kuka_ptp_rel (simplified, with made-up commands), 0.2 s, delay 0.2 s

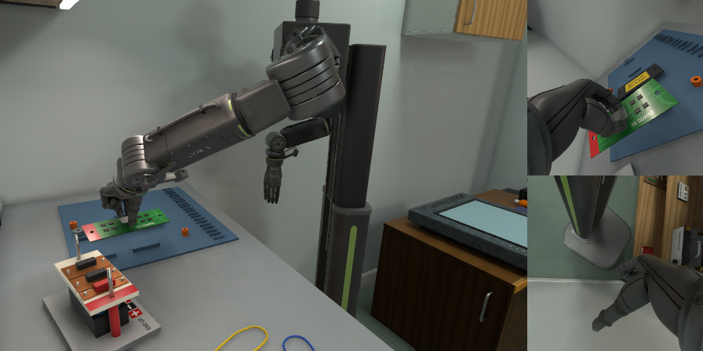R joints -58 10 -3 131 3 -72 -74, 87 -249 804, -5 -60 -80, 10 79 -60, 81, tips 13 -10 103, 18 89 104, 3 90 105, -11 90 102, -24 88 86. L joints 50 82 -79 96 135 -32 -75, 453 359 964, 12 -16 -98, -62 76 -20, 15, tips 12 -24 104, 20 -51 105, 6 -52 105, -8 -34 51, -18 -33 46. Torso joints 842. Base. Camera 220 1046 1285, -6 -95 -31, -100 5 3

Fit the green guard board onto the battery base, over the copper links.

L: PTP_REL {A1 0.93, A2 2.75, A3 0.45, A4 3.00, A5 -12.62, A6 2.47, A7 18.19}
L: GRIP(0.6)
L: SET_ring({ring_x 0.0, ring_y 0.0, ring_z -0.9})
L: SET_little({little_x -0.2, little_y -0.5, little_z -1.0})
